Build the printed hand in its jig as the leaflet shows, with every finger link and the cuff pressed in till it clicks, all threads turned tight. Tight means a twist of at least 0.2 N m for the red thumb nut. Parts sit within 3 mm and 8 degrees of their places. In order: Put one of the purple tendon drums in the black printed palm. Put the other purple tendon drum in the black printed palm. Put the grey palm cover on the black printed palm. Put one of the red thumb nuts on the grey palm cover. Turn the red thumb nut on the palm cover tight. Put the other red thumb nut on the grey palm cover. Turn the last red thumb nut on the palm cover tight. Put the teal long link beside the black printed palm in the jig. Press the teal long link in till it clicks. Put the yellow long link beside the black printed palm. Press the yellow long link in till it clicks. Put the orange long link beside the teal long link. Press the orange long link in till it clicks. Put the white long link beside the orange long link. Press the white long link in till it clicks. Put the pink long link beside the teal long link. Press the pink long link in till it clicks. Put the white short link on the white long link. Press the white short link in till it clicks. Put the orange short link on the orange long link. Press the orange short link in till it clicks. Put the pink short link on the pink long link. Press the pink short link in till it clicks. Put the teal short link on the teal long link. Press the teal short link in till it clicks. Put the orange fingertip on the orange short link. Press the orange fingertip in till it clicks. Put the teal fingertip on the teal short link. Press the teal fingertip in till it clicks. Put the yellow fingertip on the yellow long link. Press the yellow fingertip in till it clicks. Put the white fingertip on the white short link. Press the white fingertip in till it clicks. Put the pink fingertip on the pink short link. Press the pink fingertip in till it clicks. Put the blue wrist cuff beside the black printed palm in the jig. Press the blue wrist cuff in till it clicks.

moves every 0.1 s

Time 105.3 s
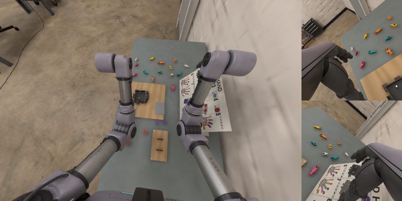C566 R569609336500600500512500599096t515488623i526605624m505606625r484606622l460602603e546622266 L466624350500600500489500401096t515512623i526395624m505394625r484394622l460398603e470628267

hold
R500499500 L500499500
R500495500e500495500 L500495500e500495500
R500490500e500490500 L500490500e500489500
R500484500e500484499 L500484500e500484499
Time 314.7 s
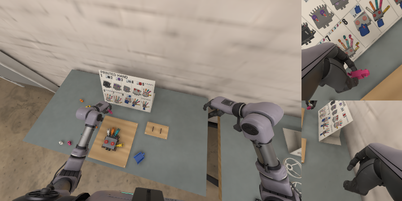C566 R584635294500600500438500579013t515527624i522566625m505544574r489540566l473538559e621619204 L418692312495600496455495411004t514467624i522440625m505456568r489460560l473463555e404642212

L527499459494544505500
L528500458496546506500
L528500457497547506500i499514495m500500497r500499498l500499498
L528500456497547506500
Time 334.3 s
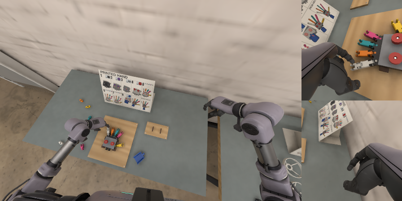C566 R584634294500600500438500579013t515527624i522566625m505544574r489540566l473538559e621619204 L409694279481597487420477445024t515474624i524413627m505456574r489460566l473463559e380623199

L466494507507461493500i498518499
L464498507509457493500i499515498
L465501507510458494500
L468502506510460495500
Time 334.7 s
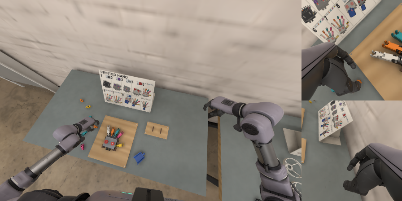C566 R584635294500600500438500579013t515527624i522566625m505544574r489540566l473538559e621619204 L396693282495599490458489410018t515476624i523430626m505456574r489460566l473463559e367603197

L474502504509467497500i500501500
L483501502507476499500
L490501501505486500500
L495501501502494500500
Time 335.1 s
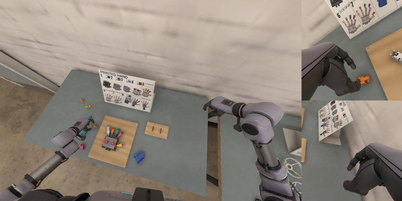C566 R584635293500600500438500579013t515527624i522566625m505544574r489540566l473538559e621619204 L388693284500600500494500400018t515476624i522431626m505456574r489460566l473463559e369604192

L498501500501498500500
hold
hold
L499508501
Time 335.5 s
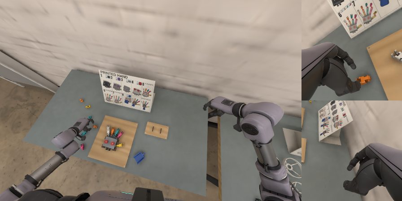C566 R584635293500600500438500579013t515527624i522566625m505544574r489540566l473538559e621619204 L388694284500600500495500400018t515476624i522431626m505456574r489460566l473463559e369604191

L499517501
L500524501
L500525501t500498500i500502500
L500519501t500495500i500505500
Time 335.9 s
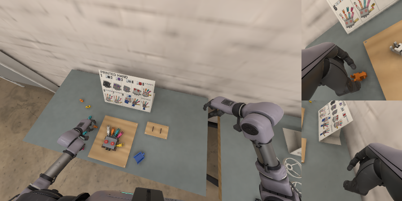C566 R584635293500600500438500579013t515527624i522566625m505544574r489540566l473538559e621619204 L388703284500600500495500400017t515475625i522432626m505456574r489460566l473463559e378616188

L500510500
L500504500t500495500i500505500
L500502500500499500500t500495500i500505500
Li500505500
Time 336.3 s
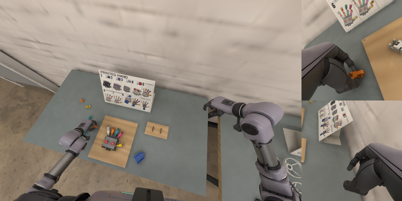C566 R584635293500600500438500579013t515527624i522566625m505544574r489540566l473538559e621619204 L388705284500600500495500400007t515469625i522438626m505456574r489460566l473463559e381620188

Lt500496500i500506500
Lt500498499i500503499
Lt500493498i499507497m500500499r500500499l500500499
Lt501487496i499512495m500500497r500500497l500500497
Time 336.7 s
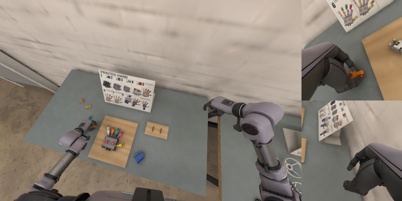C566 R584635293500600500438500579013t515527624i522566625m505544574r489540566l473538559e621619204 L388705284500600500495500400005t515468624i522440625m505456573r489460565l473463559e381620188

L499498500t502485495i499513495
L499491500i499513495m500500497r500500497
L500482501500501500500m500500497r500500497l500500498
L504474506499505500500t503487496m500500497l500500498
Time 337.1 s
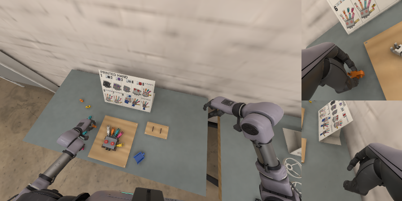C566 R584635293500600500438500579013t515527624i522566625m505544574r489540566l473538559e621619204 L388700285500600500494500400004t514467624i522440625m505456569r489460561l473463556e378616188

L509470514498509501500m500500497r500500497l500500498
L516476524496515502500m500500497r500499497l500500498
L522484532495521502500
L527491536494525503500m500500497r500499498l500499498
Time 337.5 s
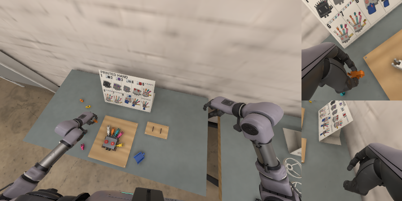C566 R584635293500600500438500579013t515527624i522566625m505544574r489540566l473538559e621619204 L395691295496600495470494405004t514467624i522440625m505456566r488459558l473463554e372613198

L529493538494527504500
L527494535495525503500t504487496m500499497r500499498
L522495530496521503500
L514497519497514503500r500499499l500499499
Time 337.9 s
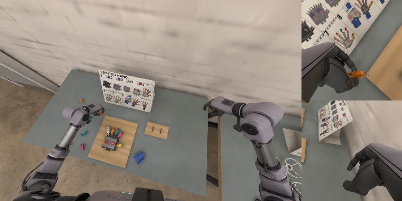C566 R584635293501600500438501579013t515527624i522566625m505544574r489540566l473538559e621620204 L405689309489599491441486420005t515467624i522440625m505455563r488458556l473462552e386630213

L509498512499508502500
L503500505500504501500
L501500501500501500500
L500500500i499514495r500499500l500499499
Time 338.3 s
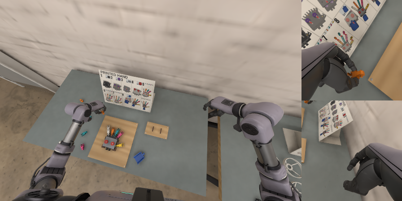C566 R584635293500600500438500579013t515527624i522566625m505544574r489540566l473538559e621619204 L406689310488599491438485423005t515467624i522440625m505455563r488458556l472461551e390634217

hold
hold
B494500498
B482501495
L500501497 B468502491
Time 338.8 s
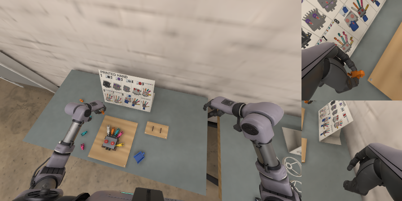C566 R584635294500600500438500579013t515527624i522566625m505544574r489540566l473538559e621620204 L406688311488599491438485423005t515467624i522440625m505455563r488457556l472460551e390634217

B456504487
B446505484
B440505482
B436505481
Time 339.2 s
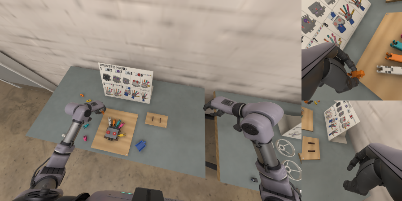C566 R584635294500600500438500579013t515527624i522566625m505544574r489540566l473538559e621619204 L406689311487599490438485423005t515467624i522440625m505455563r488457556l472460551e390634217

B435505481
B437505482
B442505483
B450504485
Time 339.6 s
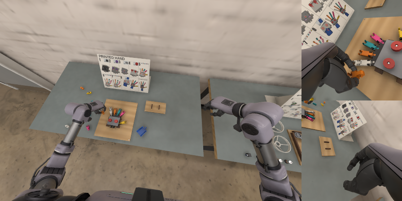C566 R584635293500600500438500579013t515527624i522566625m505544574r489540566l473538559e621619204 L406689310488599490438485423005t515467624i522440625m505455563r488457556l472460551e390634217

B462503489
B474502492
B487501496
hold
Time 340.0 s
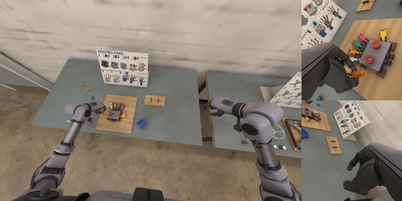C566 R584635293500600500438500579013t515527624i522566625m505544574r489540566l473538559e621619204 L406689310487599490438485423005t515467624i522440625m505455563r488457556l472460551e390634217

hold
hold
hold
hold
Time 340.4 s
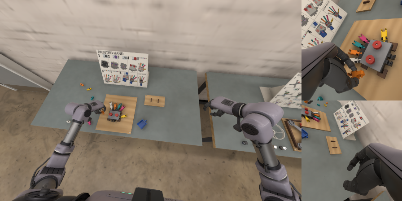C566 R584635293500600500438500579013t515527624i522566625m505544574r489540566l473538559e621619204 L406689310488599491438485423005t515467624i522440625m505455563r488457556l472460551e390634217

hold
L505501508499505501500
L512502517498512502500
L522503530498520504500
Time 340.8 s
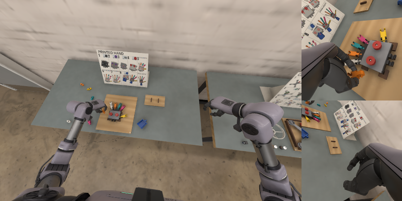C566 R584635293500600500438500579013t515527624i522566625m505544574r489540566l473538559e621619204 L408689314486598490432483428005t515467624i522440625m505455563r488457556l472460551e395637222

L528503538498525506500
L531503541497528507500
L531505541498528507500
L526509534499523506500
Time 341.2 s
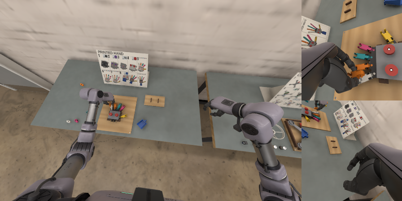C566 R584635294501600500438501579013t515527624i522566625m505544574r489540566l473538559e621620204 L420691330474597495412475459005t515467624i522440625m505455563r488457556l472460551e418642246

L520514525499518505500
L512515513500511503500
L505514506500505502500
L500508501
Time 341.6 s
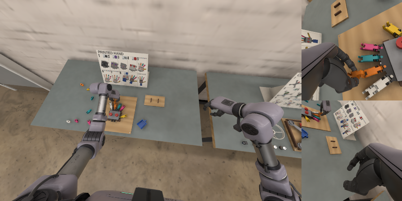C566 R584635293500600500438500579013t515527624i522566625m505544574r489540566l473538559e621619204 L426697337469595499408470476005t515467624i522440625m505455563r488457556l472460551e428639256

hold
L500500500
hold
hold
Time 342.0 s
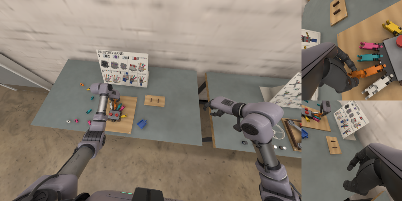C566 R584635293500600500438500579013t515527624i522566625m505544574r489540566l473538559e621619204 L426698337469595499408470476005t515467624i522440625m505455563r488457556l472460551e428639256

L500503500501497499500
L499505500501495498500t505487496
L499505500
L499503501501499499500
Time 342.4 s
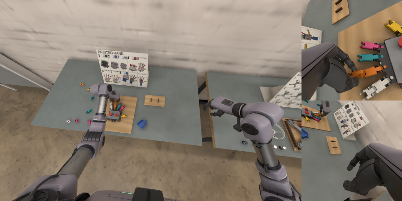C566 R584635293500600500438500579013t515527624i522566625m505544574r489540566l473538559e621619204 L425699337471596499408471472005t516467624i522440625m505455563r488457556l472460551e428640256

L502501501501500499500
L502501500500500497500t502486496
L500502500500500491500
L496503500500500485500
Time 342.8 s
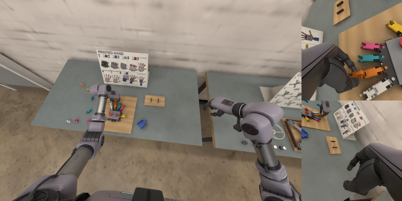C566 R584635294500600500438500579013t515527624i522566625m505544574r489540566l473538559e621619204 L426700338476597499407477472005t515468624i521441625m505455563r488457556l472460551e426639256

L495504499500500482500
L495505500500500482500
L496505500501499487500
L497505500501499492500
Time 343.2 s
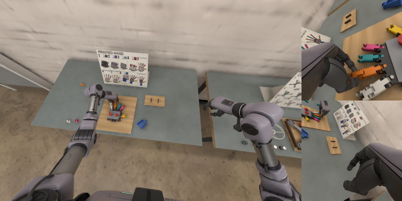C566 R584635294500600500438500579013t515527624i522566625m505544574r489540566l473538559e621619204 L425702338499600499404499471005t515468624i522441625m505455563r488457556l472460551e418636258

L499504499500500497500
hold
hold
L500500500
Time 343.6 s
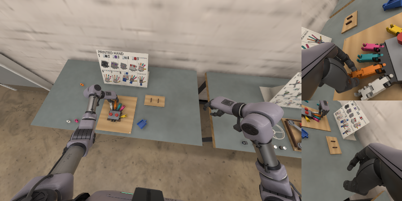C566 R584635293500600500438500579013t515527624i522566625m505544574r489540566l473538559e621619204 L425703337502600499404502471005t515468624i522441625m505455563r488457556l472460551e417635258

Lt502489497i499510497
Lt501496499i500503499
Lt500501500i500500499
Li500500499
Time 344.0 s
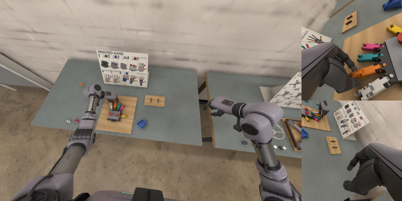C566 R584635293500600500438500579013t515527624i522566625m505544574r489540566l473538559e621619204 L425703337502600499404502471007t515469624i522439625m505455563r488457556l472460551e417635258

Lt500501500i500499500
Lt500501500
Lt500503500i500497500
Lt500504500i500497500
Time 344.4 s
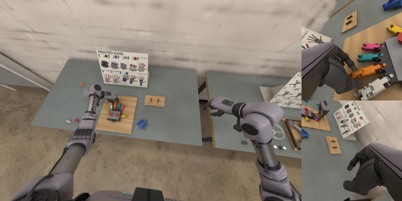C566 R584635293500600500438500579013t515527624i522566625m505544574r489540566l473538559e621619204 L425703337502600499404502471009t515471624i522438625m505455563r488457556l472460551e417635258

Li500497500m500500501r500501501l500500501
Lt500501500i500498500m500501505r500502505l500501504
L500499500i500498500m500502507r500503507
L500495500m500502508r500502507l500501504
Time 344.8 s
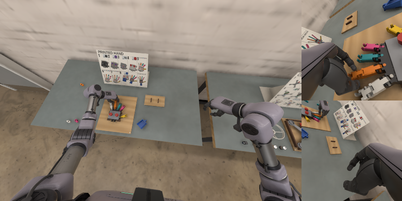C566 R584635293500600500438500579013t515527624i522566625m505544574r489540566l473538559e621619204 L425702337502600499404502471013t515473624i522435625m505457568r489459561l473461554e417635258

L499490499499501503500m500500506r500501505l500501504
L496488496497502511500m500499504r500500503l500501504
L494490492496504518500r500500502l500501504
L494493492496504518500
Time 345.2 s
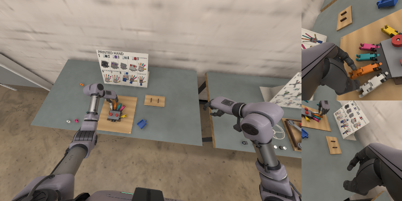C566 R584635293500600500438500579013t515527624i522566625m505544574r489540566l473538559e621619204 L422698335485599496404484475013t515473624i522434625m505456573r489460565l473462559e419637256

L495495493496503515500m500500501
L497499497498502510500
L500504499
L501508499
